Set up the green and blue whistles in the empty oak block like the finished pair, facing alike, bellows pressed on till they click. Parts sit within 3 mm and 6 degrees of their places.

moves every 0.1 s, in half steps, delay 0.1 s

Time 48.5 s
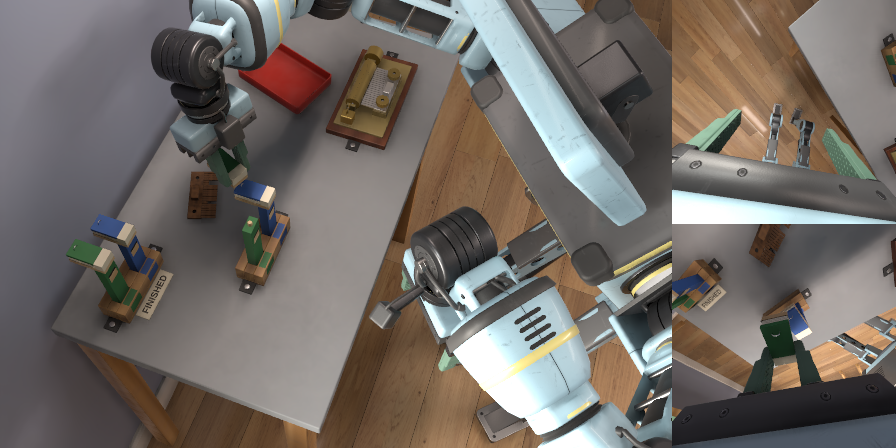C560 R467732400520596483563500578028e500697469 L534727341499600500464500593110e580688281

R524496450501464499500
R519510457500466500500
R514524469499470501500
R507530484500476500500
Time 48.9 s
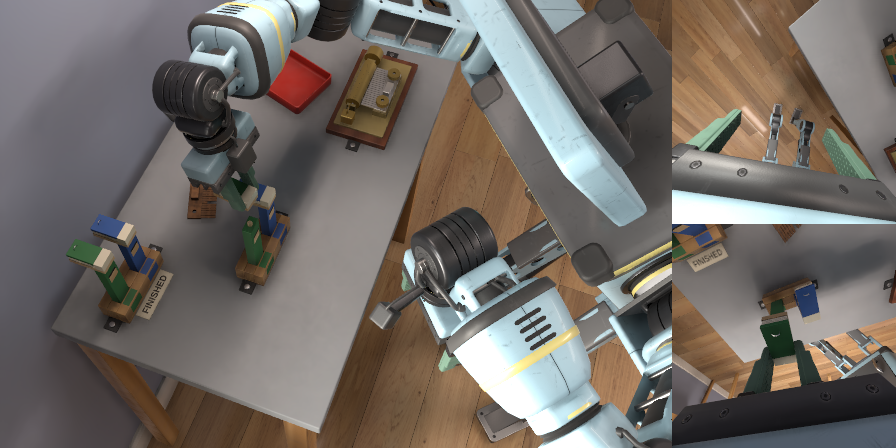C560 R471734391524596489541500591028e499698459 L534727341499600500464500593110e580688281

R503530494500484500500e497506492
R500520500500492500500
R500506500
hold
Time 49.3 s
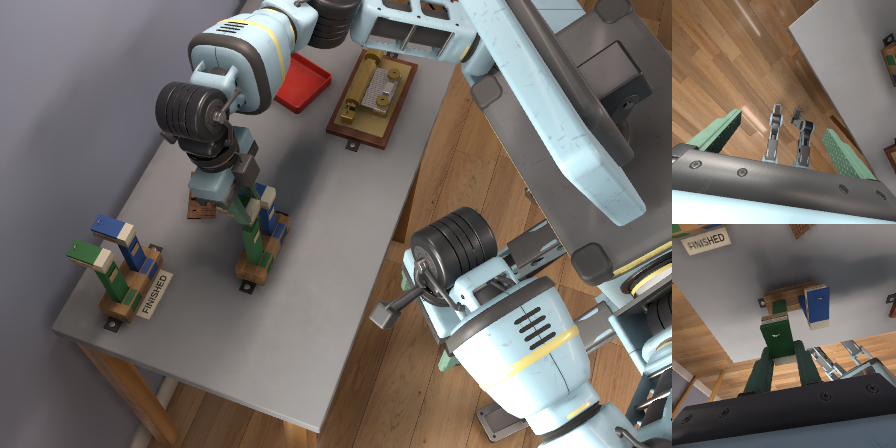C560 R471738391525596491533500594028e499699458 L534727341499600500464500593110e580688281

hold
R497512500
R496524501
R496528501
R497522500499502501500
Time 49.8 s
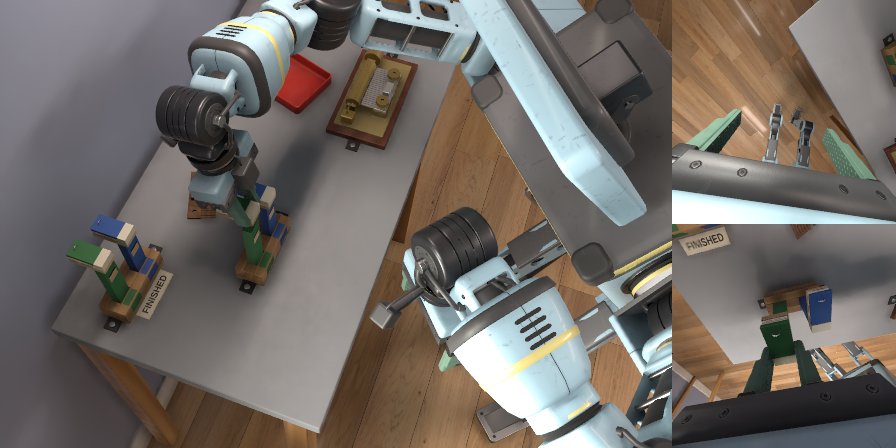C560 R471741391525596491533500594028e499701458 L534727341499600500464500593110e580688281

R500518500
R500514500
R500512500
R500510500
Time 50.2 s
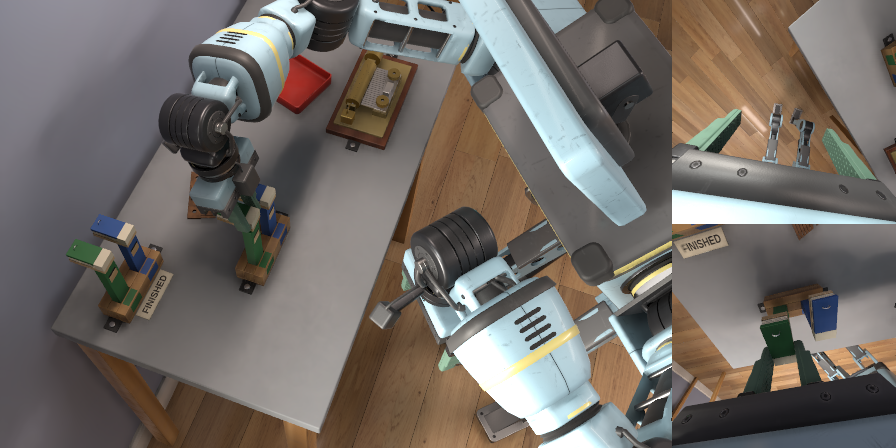C560 R471745391524597491534501594028e498703460 L534727341499600500464500593110e580688281

R500510500
R500510500
R500512500
R500516500
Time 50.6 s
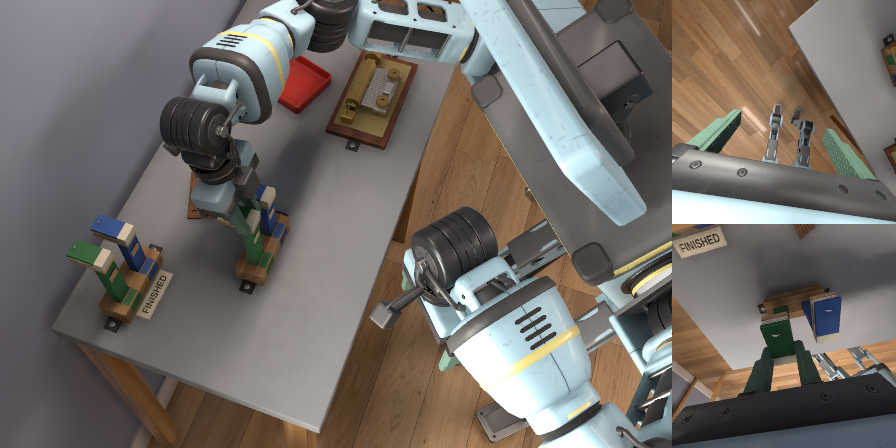C560 R471746391524597490534501594028e498704460 L534727341499600500464500593110e580688281

R499520501
R497524500501500499500
hold
hold
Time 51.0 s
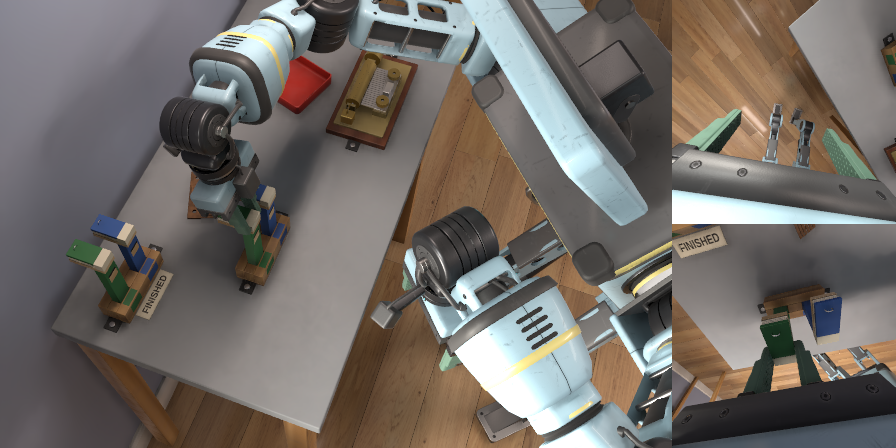C560 R471747391525596490534501594028e498704460 L534727341499600500464500593110e580688281

hold
R500510500
R500498500
R500492500
R500488500
hold
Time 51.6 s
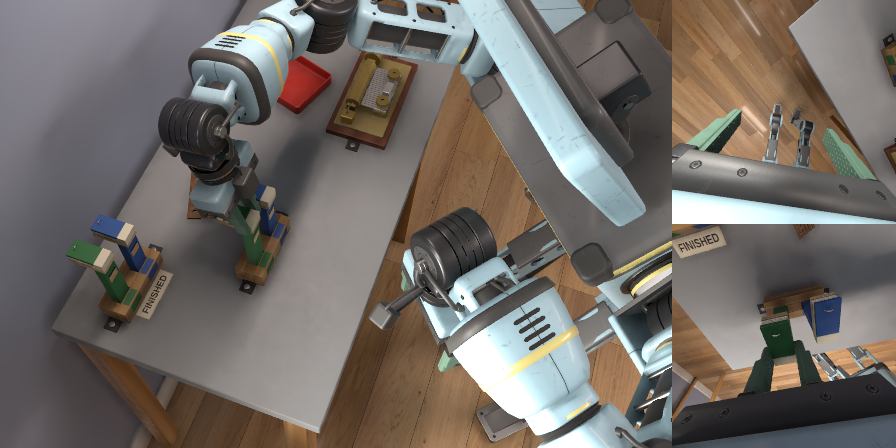C560 R471746391525596491534500594028e498703460 L534727341499600500464500593110e580688281

R500496500
hold
hold
R500488500
R500476500
